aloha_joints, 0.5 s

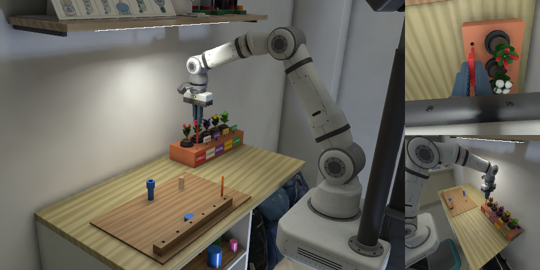R joints 3 29 85 -2 66 90, 640 -37 190, 0 -3 -100, 100 -3 0, 7. Torso joints 488. Base. Camera -215 1119 665, 55 -76 -35, -80 -59 3
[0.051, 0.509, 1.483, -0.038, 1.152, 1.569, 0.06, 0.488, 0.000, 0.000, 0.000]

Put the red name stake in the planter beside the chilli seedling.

[0.054, 0.533, 1.523, -0.031, 1.083, 1.565, 0.06, 0.488, 0.000, 0.000, 0.000]
